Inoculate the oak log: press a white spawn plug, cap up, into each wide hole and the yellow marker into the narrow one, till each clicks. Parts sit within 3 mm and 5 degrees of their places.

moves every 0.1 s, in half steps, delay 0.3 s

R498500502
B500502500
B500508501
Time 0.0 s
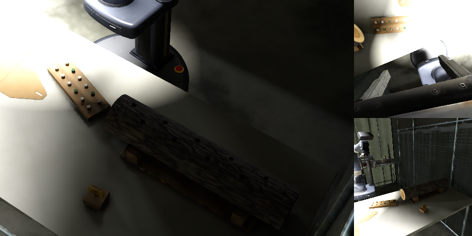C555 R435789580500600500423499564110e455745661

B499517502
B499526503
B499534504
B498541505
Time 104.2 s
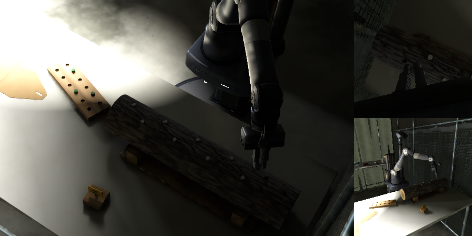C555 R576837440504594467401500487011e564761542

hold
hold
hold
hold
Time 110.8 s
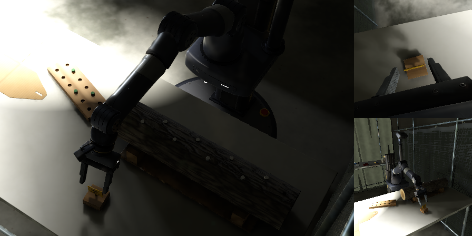C555 R455863437482589459409501542066e513791529

hold
R502498502
hold
R502498502
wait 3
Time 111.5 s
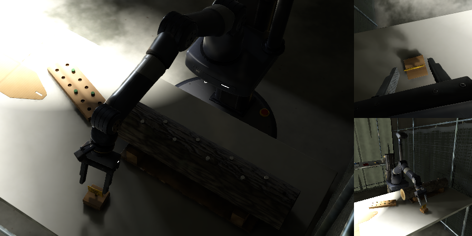C555 R455863436481589459409500542066e513791529

R502506502
R502516502500502500500
R502530502
R500536502
R500530502
R500522502
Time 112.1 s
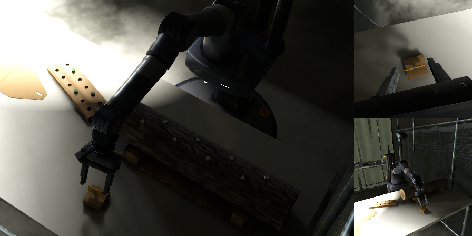C555 R455864436481589459409500542066e514791528

hold
R500502502
R500498502500500500460
R500498502500500500460
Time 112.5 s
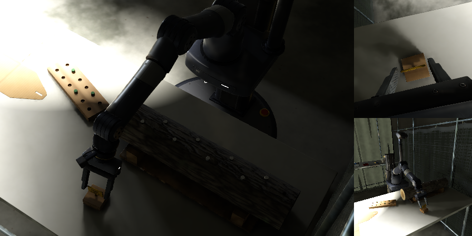C555 R455871436481589459410500543066e513793527

R500498502500500500460
R500498502500500500460
R500498502500500500490
R500498502500500500490
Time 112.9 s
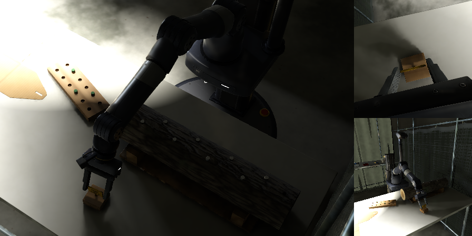C555 R456872436481589459410500543054e513793527

R500496502500500500490
R500484502
R500472502
R505464503
R513464501
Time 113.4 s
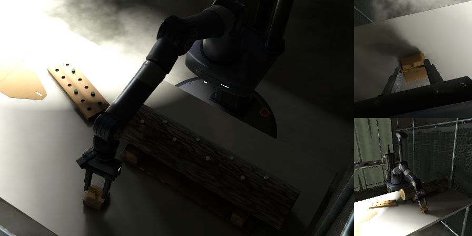C555 R456872436481589459410500543049e513793527

R539468500
R565470498500502500500
R587468497
R598468497500502500500
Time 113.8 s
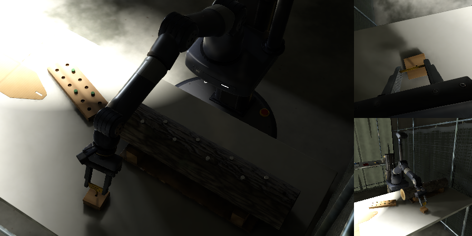C555 R457865436481589459409500543049e514790528

R600470496500504500500
R603468494
R603468496500502500500
R602470496500502500500
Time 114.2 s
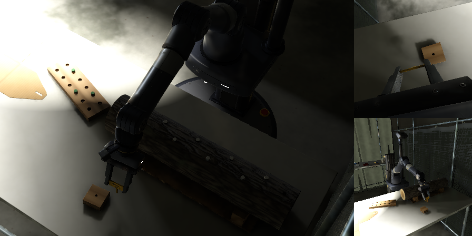C555 R474858435480589459410500544049e524780530

R600470496500504498500
R602468496
R602468496502502500500
R600468496500502500500
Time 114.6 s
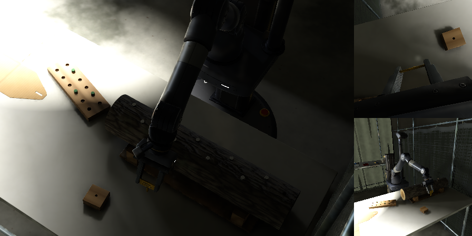C555 R497852433479589459411500546049e537772533

R600468496500504500500
R602466496
R600468496500502498500
R600468496500502498500
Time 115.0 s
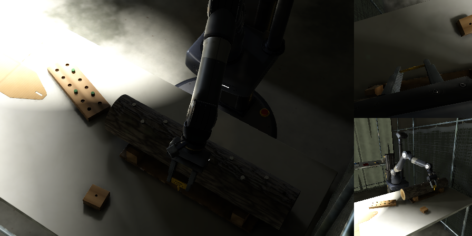C555 R519845431478589460412500548049e547768534

R598468497500502500500
R599468494500502500500
R602470496500504500500
R602472496
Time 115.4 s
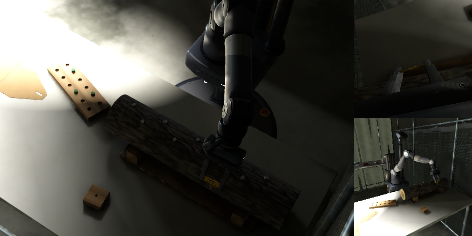C555 R542838429477589461413500550049e557766535

R600478496500502498500
R603482496500502498500
R595490495500502500500
R589498497500502500500
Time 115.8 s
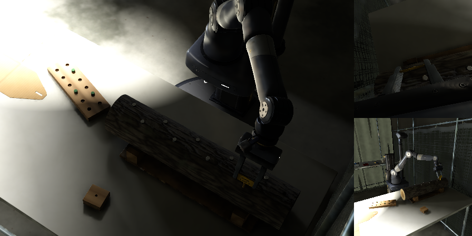C555 R564832427476589461415499552049e567768534

R561508499
R535510500
R515506501
hold
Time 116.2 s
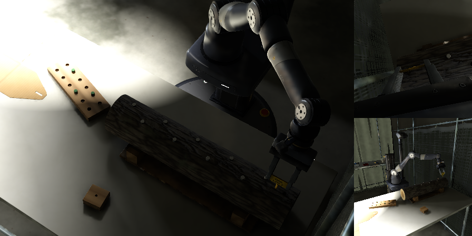C555 R586830425476589462416500553049e577774530

hold
hold
hold
hold
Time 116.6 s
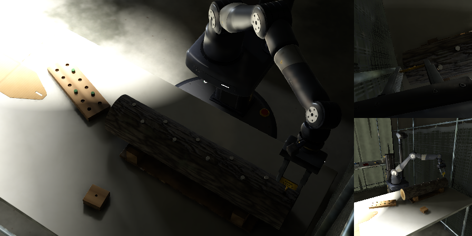C555 R591832425476589462415500553049e579775529

R497498503
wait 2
R498498502
hold
R498500502
R500508502
R502516502
R502518502
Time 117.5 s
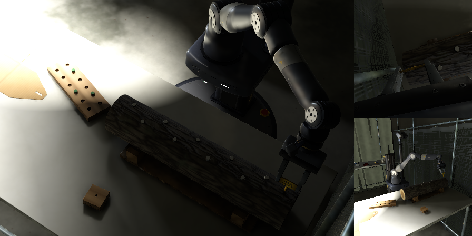C555 R591832425476589462415500553049e579775529

R500516502
R498512502
R498510502
hold
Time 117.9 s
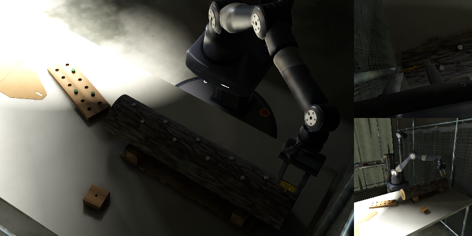C555 R591836425476589462416500553049e580776528

hold
hold
R498508502
R498518502
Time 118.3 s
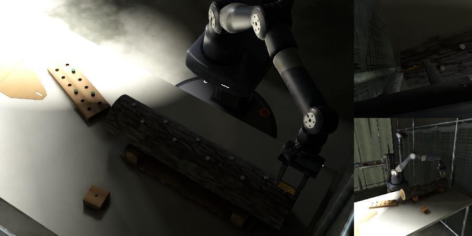C555 R591838425476589462415500553049e580776528

R498524502
R498524502
R500524502
R500530502
hold
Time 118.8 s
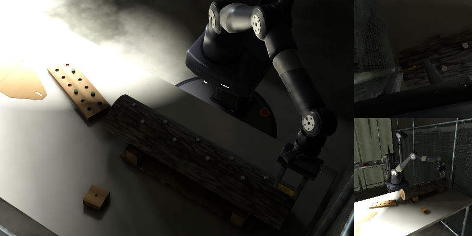C555 R591841425476589462415500553049e580776528

R498532502
hold
hold
R498520502
R498510502
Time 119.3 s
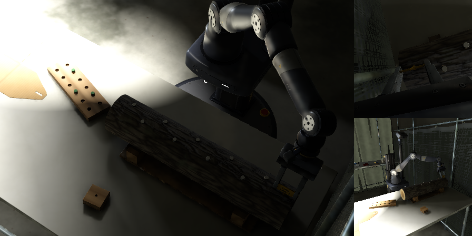C555 R591841425476589460416501553049e580776528

R500506502
R500502502502500500517
hold
R498498502
hold
R498494502
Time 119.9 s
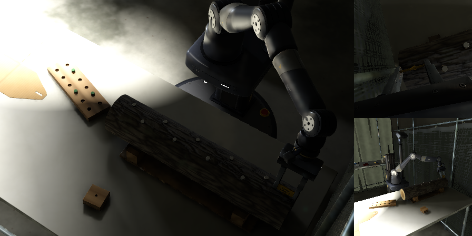C555 R591842425476589461416500554053e580776528

R498484502
R497466507
R497442513
R495430524
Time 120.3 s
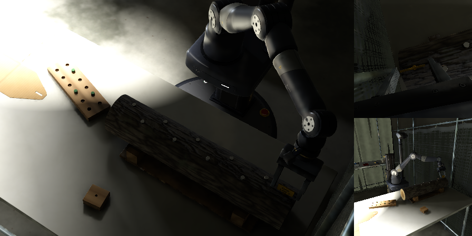C555 R591841425476589462416500554066e580776528

R490434545
R485450563
R483462573
R483474573
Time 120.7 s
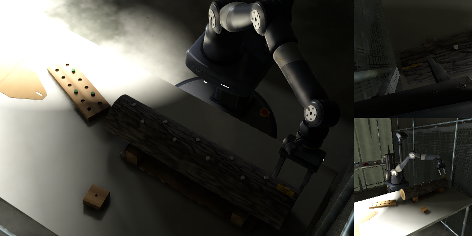C555 R590830427476589462416500554066e579773531

R486484556
R490488539
R495494522
hold
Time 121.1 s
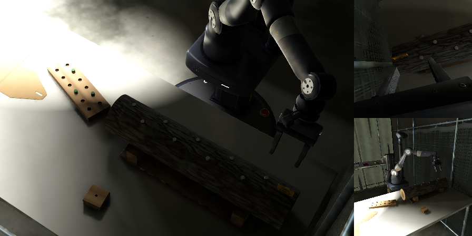C555 R588822442476589461415500553066e575760545

hold
hold
hold
hold
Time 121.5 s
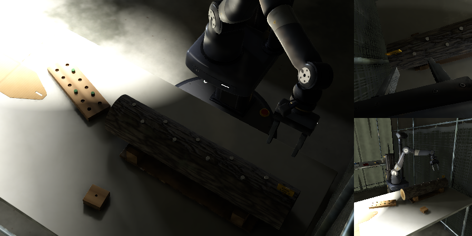C555 R586820447476589461415500553066e574757550

hold
hold
hold
hold
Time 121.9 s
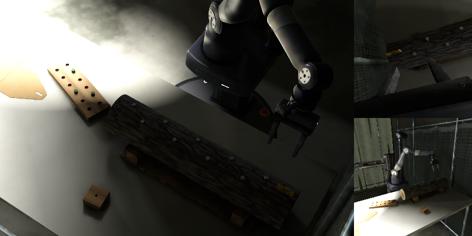C555 R586820447476589462416500554066e574757550

hold
hold
hold
hold
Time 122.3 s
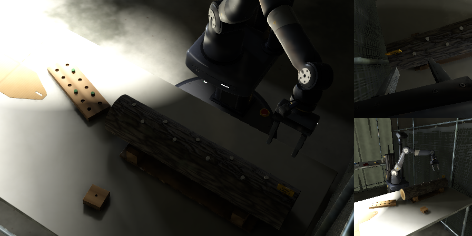C555 R586820447476589462416500554066e574757550

done
